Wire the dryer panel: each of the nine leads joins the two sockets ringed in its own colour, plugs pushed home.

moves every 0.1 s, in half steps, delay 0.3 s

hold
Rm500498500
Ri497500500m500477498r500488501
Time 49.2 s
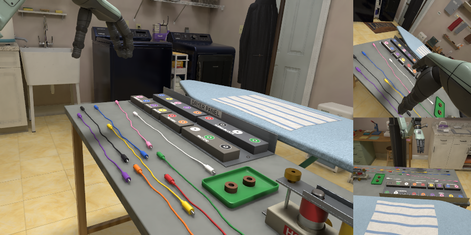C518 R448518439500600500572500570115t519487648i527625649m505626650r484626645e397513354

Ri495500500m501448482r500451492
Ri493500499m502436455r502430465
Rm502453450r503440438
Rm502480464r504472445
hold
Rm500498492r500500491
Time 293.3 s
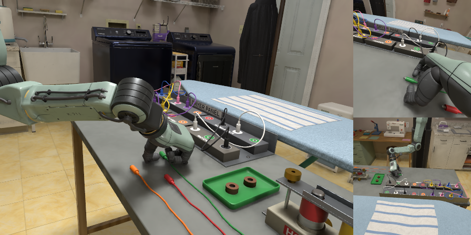C518 R497584411481591538590500543016t523531628i523580630m508552589r487548580e399538396

Ri500495500
Rt499504500i500495500
Rt499504500i500495500
Rt499504500i501495500
Rt499504501i501496501
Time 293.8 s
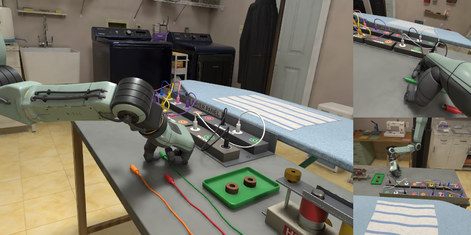C518 R497584411482591538590500543010t523534628i524574630m508552589r487548580e399538396

Rt499504501i501496501
Ri500496501
Rt499499500i500500499
Rt499503498i500496497m500500499r500500498
R498508501t500508496i501492495m500500496r500500496
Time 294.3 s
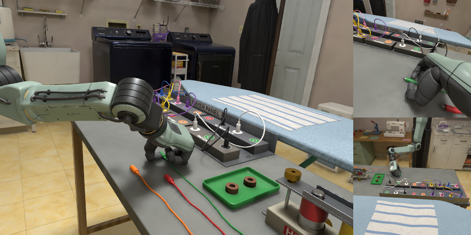C518 R497584411482591538590500543003t524538628i525567631m508552589r487548580e399538396

R498496504500498500500t500514495i502487493
R495484509500494500500t501516494i503486492m500500496r500500496
R484468528499490498500i503487493m500500496r500500497
R471456548498488497500t501511496i502490495m500500496r500500497
R455454573496484495500t501508497i502492496m500500496r500500497
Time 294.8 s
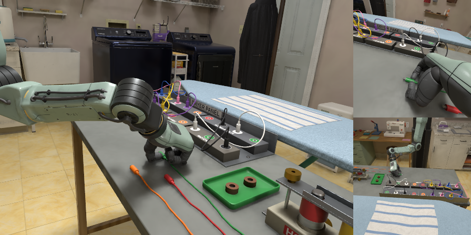C518 R496584411481591538590500544000t523540627i525565629m508552586r487548577e399538396

R444456594496482495500t501509496i502490495m500500496r500501497
R438464606497480492500t501511495i502488494m500500496r500501497
R433470610497478492500t502513494i502487493m500500497r500501497
R432476611497478492500t502515492i503486491m500501497r500501497
R435480611495476491500t502517491i503484490
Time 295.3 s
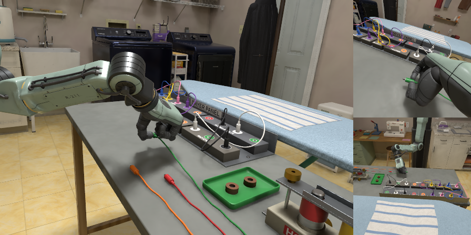C518 R485572430480593531582498557000t523540628i525565630m508552579r487549571e389540401

R436484607494476489500m500501499r500502498
R440488605494476489500
R442490605495474486500
R444494604495470484500
R457494601496462478500
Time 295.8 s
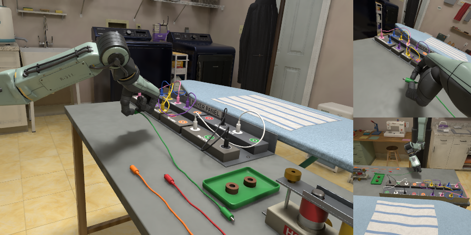C518 R469567457483596522570496572000t523540628i526565631m508554576r487551568e381540402

R476496597494450469500
R514498557496446465500
R558498500499452466500
R588498457501460469500
R598498434504468472500
